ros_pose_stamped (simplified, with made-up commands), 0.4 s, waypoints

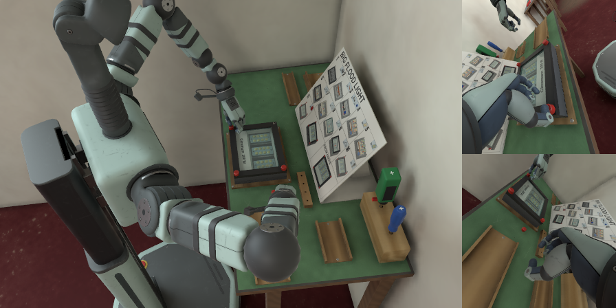R 372 -202 891, 0 0 -100, 62 78 0, 16, tips 14 19 91, 14 59 92, 6 36 62, -8 34 55. L 419 176 844, -1 -3 -100, -12 99 -2, 16, tips 14 -19 90, 14 -59 91, 5 -36 62, -8 -34 55. Base. Camera 39 -706 1869, 24 59 -77, 88 -46 -8
right_pose: {position: {x: 0.3723, y: -0.2017, z: 0.8914}, orientation: {x: 0.329, y: 0.944, z: 0.001, w: 0.000}}
right_gripper: {position: 0.0163}
right_thumb: {thumb_x: 0.0139, thumb_y: 0.0190, thumb_z: 0.0908}
right_index: {index_x: 0.0141, index_y: 0.0595, index_z: 0.0918}
right_middle: {middle_x: 0.0056, middle_y: 0.0364, middle_z: 0.0618}
right_ring: {ring_x: -0.0082, ring_y: 0.0338, ring_z: 0.0554}
left_pose: {position: {x: 0.4191, y: 0.1764, z: 0.8436}, orientation: {x: 0.060, y: -0.998, z: 0.012, w: 0.007}}
left_gripper: {position: 0.0161}
left_thumb: {thumb_x: 0.0138, thumb_y: -0.0191, thumb_z: 0.0904}
left_index: {index_x: 0.0140, index_y: -0.0591, index_z: 0.0914}
left_middle: {middle_x: 0.0052, middle_y: -0.0365, middle_z: 0.0624}
left_ring: {ring_x: -0.0082, ring_y: -0.0336, ring_z: 0.0550}
base: {forward: 0.0000, left: 0.0000, turn_left: 0.000}

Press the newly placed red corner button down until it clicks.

right_pose: {position: {x: 0.3720, y: -0.2015, z: 0.8917}, orientation: {x: 0.329, y: 0.944, z: 0.002, w: 0.000}}
right_thumb: {thumb_x: 0.0138, thumb_y: 0.0192, thumb_z: 0.0907}
right_index: {index_x: 0.0141, index_y: 0.0595, index_z: 0.0917}
right_middle: {middle_x: 0.0056, middle_y: 0.0365, middle_z: 0.0611}
right_ring: {ring_x: -0.0081, ring_y: 0.0338, ring_z: 0.0555}
left_pose: {position: {x: 0.4179, y: 0.1780, z: 0.8322}, orientation: {x: 0.060, y: -0.998, z: 0.013, w: 0.007}}
left_gripper: {position: 0.0166}
left_thumb: {thumb_x: 0.0136, thumb_y: -0.0188, thumb_z: 0.0905}
left_index: {index_x: 0.0139, index_y: -0.0592, index_z: 0.0913}
left_middle: {middle_x: 0.0052, middle_y: -0.0366, middle_z: 0.0617}
left_ring: {ring_x: -0.0082, ring_y: -0.0336, ring_z: 0.0547}
base: {forward: 0.0000, left: 0.0001, turn_left: 0.000}
